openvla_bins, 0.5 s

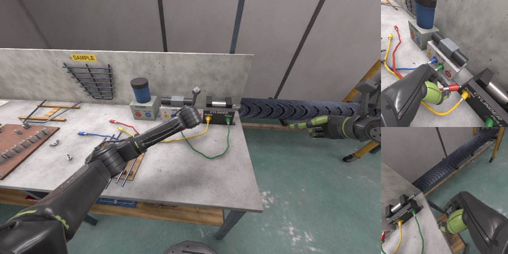R 380 -6 509, -66 12 75, 73 -16 67, 14, tips 15 26 125, 15 67 125, 6 43 74, -10 40 66, -21 39 59. L 26 -45 698, 55 11 83, 81 19 -56, 0, tips 15 -36 124, 16 -58 125, 7 -45 64, -10 -43 57, -22 -41 52. Base. Camera 552, 0 -73 -69

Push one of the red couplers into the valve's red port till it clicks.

128 128 128 128 128 128 38 128 128 128 128 128 128 128 128 128 128 128 128 128 128 128 104 145 145 107 74 87 1 128 134 130 127 122 131 128 128 129 128 129 129 129 128 128 128 128 128
